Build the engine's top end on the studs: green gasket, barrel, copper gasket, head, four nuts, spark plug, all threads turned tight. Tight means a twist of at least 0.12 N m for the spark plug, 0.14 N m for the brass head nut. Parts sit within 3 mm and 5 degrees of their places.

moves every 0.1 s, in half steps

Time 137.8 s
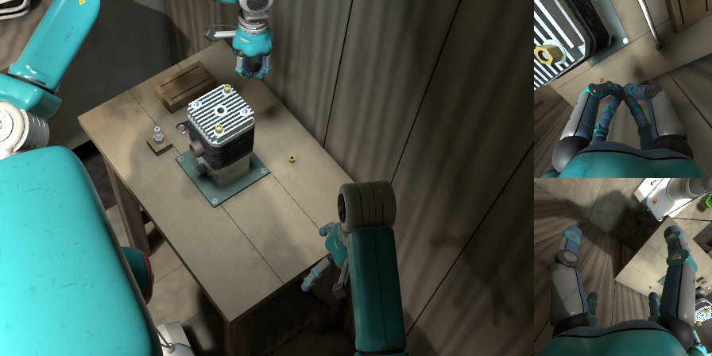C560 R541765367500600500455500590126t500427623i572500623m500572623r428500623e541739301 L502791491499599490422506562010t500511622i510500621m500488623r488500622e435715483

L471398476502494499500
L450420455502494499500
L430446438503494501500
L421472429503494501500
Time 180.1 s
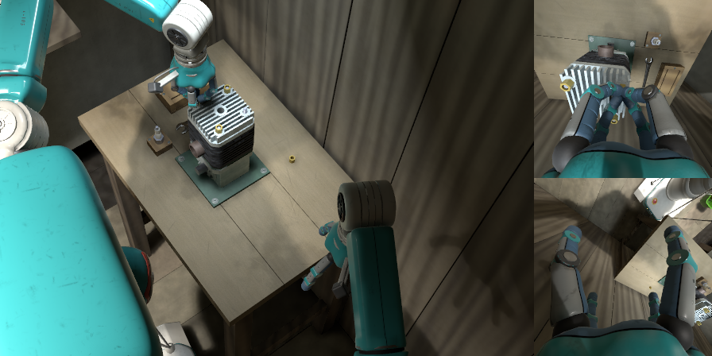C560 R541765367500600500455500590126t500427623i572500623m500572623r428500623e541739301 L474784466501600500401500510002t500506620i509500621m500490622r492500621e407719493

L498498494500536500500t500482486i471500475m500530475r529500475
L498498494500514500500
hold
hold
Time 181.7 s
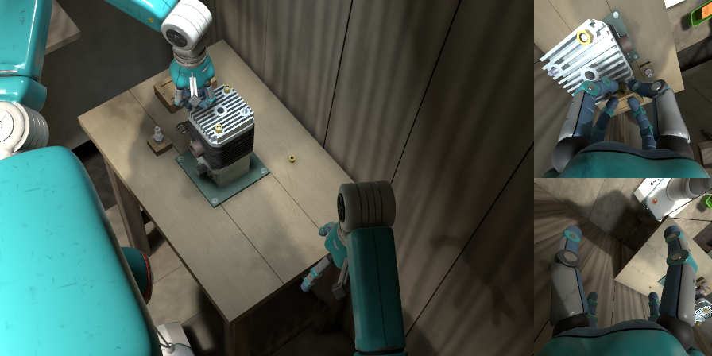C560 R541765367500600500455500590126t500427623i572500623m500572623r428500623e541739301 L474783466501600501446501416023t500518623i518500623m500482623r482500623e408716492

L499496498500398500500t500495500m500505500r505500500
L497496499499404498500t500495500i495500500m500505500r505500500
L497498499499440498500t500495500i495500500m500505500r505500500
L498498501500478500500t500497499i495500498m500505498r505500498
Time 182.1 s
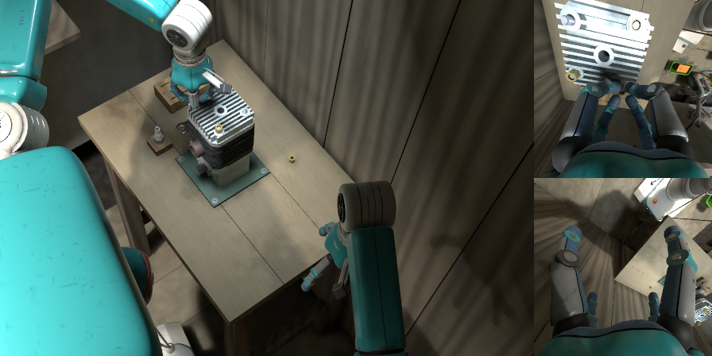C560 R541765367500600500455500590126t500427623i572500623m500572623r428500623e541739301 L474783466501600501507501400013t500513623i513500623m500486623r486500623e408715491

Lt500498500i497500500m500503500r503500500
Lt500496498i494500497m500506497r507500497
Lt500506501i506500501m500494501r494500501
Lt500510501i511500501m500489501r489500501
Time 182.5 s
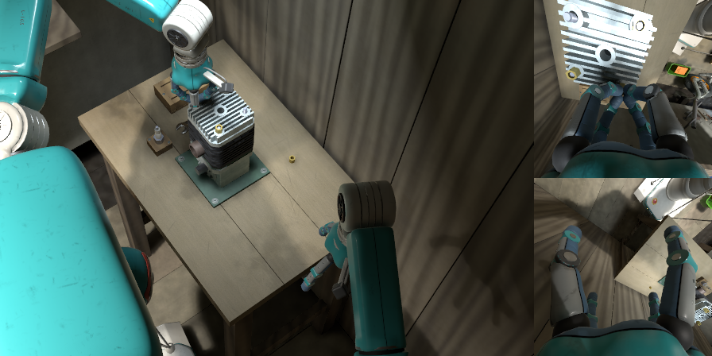C560 R541765367500600500455500590126t500427623i572500623m500572623r428500623e541739301 L474783466500600501508501400006t500510622i509500622m500490622r491500622e408715491

hold
Lt500506500
Lm500497500r497500500
hold
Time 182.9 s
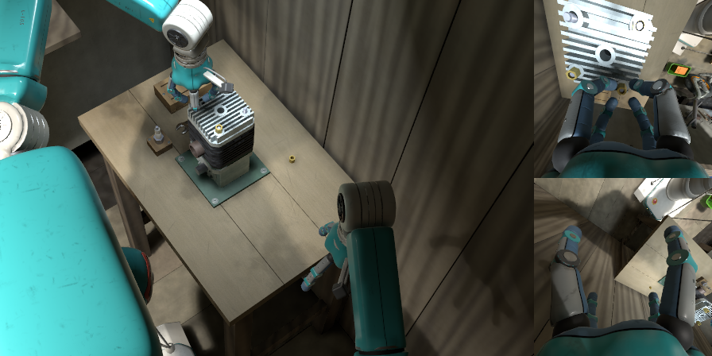C560 R541765367500600500455500590126t500427623i572500623m500572623r428500623e541739301 L474783466500600501508501400028t500521623i521500623m500479623r480500623e408715491

hold
hold
L497498499500478500500t500499499i498500499m500502499r502500499
L497498499499456498500t500499500i499500500m500501500r501500500
L499498498499434498500e501492497
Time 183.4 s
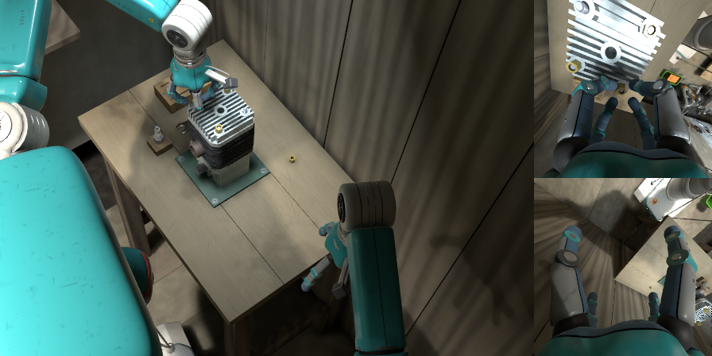C560 R541765367500600500455500590126t500427623i572500623m500572623r428500623e541739301 L474783466501600501530501405026t500520623i520500623m500480623r480500623e408715491

L500500500497416499500
L500500500498404501500
L497500499498396501500e501492496
L497498499499394498500
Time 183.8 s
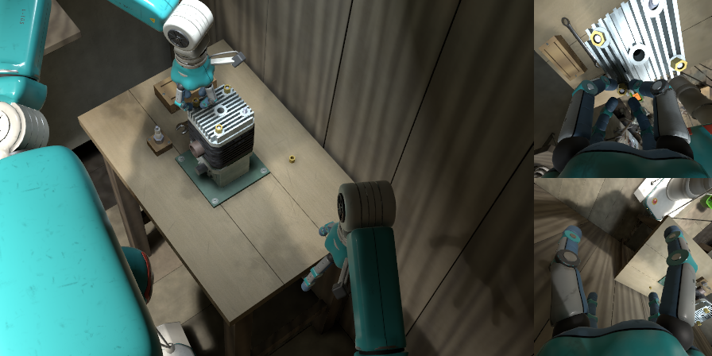C560 R541765367500600500455500590126t500427623i572500623m500572623r428500623e541739301 L474784466500600501586500449026t500520623i520500623m500480623r480500623e408713490

L497498499499394498500
L498500501498394501500
L498500501498392501500e505488494
L499500498500392500500
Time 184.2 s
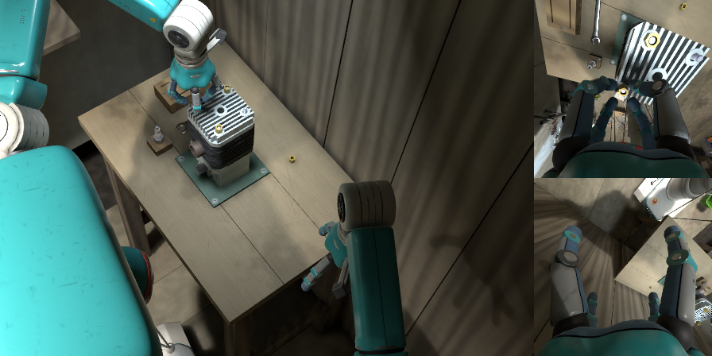C560 R541765367500600500455500590126t500427623i572500623m500572623r428500623e541739301 L474784466500600500597500526026t500520623i520500623m500480623r480500623e408711489

L499500498500394500500
L498500501500394500500
L498500501499392498500e500490494
L497500499499392498500
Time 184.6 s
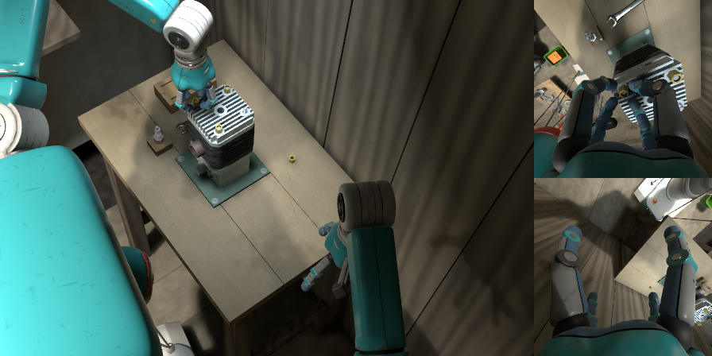C560 R541765367500600500455500590126t500427623i572500623m500572623r428500623e541739301 L474785466500600501549499587026t500520623i520500623m500480623r480500623e409710488

L499498498498394501500
L500498500498394501500
L498500501500394500500e504486492
L497500499500400500500
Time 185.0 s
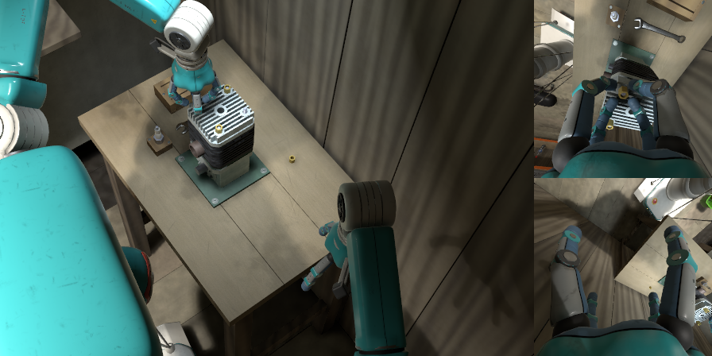C560 R541765367500600500455500590126t500427623i572500623m500572623r428500623e541739301 L474785466500600501473499596026t500520623i520500623m500480623r480500623e409708487

L497498499498408501500
L498500501498426501500
L500498500500446500500
L499498498500470500500
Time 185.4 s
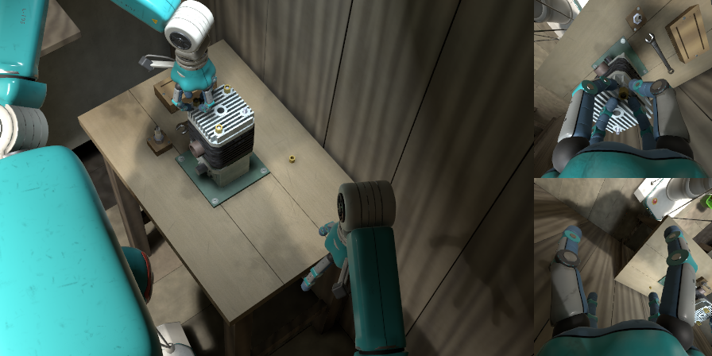C560 R541765367500600500455500590126t500427623i572500623m500572623r428500623e541739301 L474786466499600500431500572026t500520623i520500623m500480623r480500623e410706487

hold
hold
hold
hold
Lt500496500i495500500m500504500r504500500
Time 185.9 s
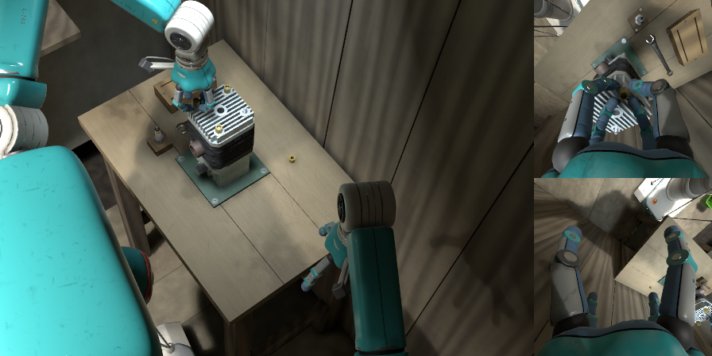C560 R541765367500600500455500590126t500427623i572500623m500572623r428500623e541739301 L474786466499600500429500571026t500520623i520500623m500480623r481500623e410706487

L498496501t500495500m500505500r505500500
Lt500495500i494500500m500505500r505500500
Lt500495500i494500500m500505500r505500500
Li497500500
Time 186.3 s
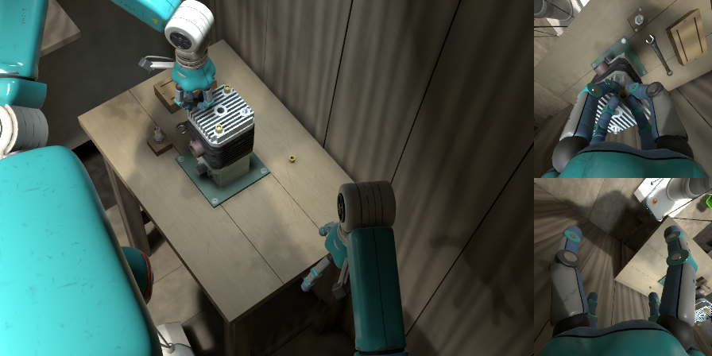C560 R541765367500600500455500590126t500427623i572500623m500572623r428500623e541739301 L474786466499600500429500571014t500514623i513500624m500486623r486500624e410706487

Lt500496498i493500497m500507497r507500497
Lt500492496i488500493m500512494r513500493
Lt500492495i487500492m500512493r514500492
hold
hold
Lt500494497m500511494
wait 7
Lt500488493i481500488m500519488r521500487
Lt500482487i472500479m500527479r529500478
L497496499500512500500t500482487m500528478r530500477
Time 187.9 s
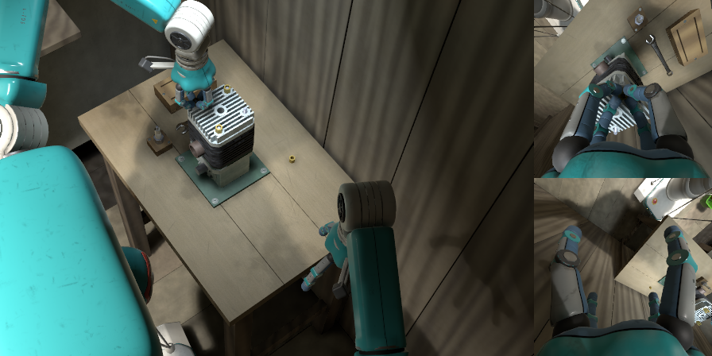C560 R541765367500600500455500590126t500427623i572500623m500572623r428500623e541739301 L474786466499600500429500571007t500510621i511500622m500489622r488500622e410706487

L497496499500536500500i472500479e497498499
L497494499499552498500t500483489r529500478
L497494499501558497500
L497494499502558499500t500482488i471500477m500530476r531500476
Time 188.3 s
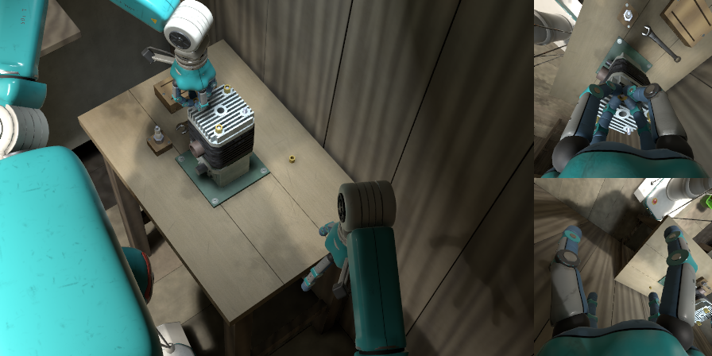C560 R541765367500600500455500590126t500427623i572500623m500572623r428500623e541739301 L474786467500600500457500590007t500509621i510500622m500489622r489500622e409707487

L499494496500558500500t500480485i468500472m500534471r533500471
L499494496500558500500t500478483i466500468m500537466r536500467
L499494496500560500500t500477481i464500465m500538463r537500464
L496494495500560500500i465499466r537499465e501502502
